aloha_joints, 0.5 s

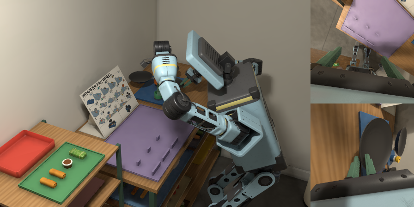R joints 128 129 -110 130 71 -46 -80, 326 -557 929, 67 -6 -74, 74 -6 67, 17. L joints 146 19 -75 84 -61 115 -104, 425 76 1266, 0 0 -100, 0 -100 0, 110. Torso joints 422. Base. Camera 286 1674 2193, 9 -84 -54, -99 -10 0
[2.550, 0.332, -1.312, 1.468, -1.058, 2.012, -1.818, 1.00, 2.240, 2.251, -1.924, 2.261, 1.235, -0.808, -1.402, 0.15, 0.422, 0.000, 0.000, 0.000]

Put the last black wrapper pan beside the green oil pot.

[2.548, 0.332, -1.313, 1.468, -1.059, 2.011, -1.819, 1.00, 2.214, 2.340, -1.700, 2.331, 1.416, -0.955, -1.478, 0.47, 0.422, 0.000, 0.000, 0.000]
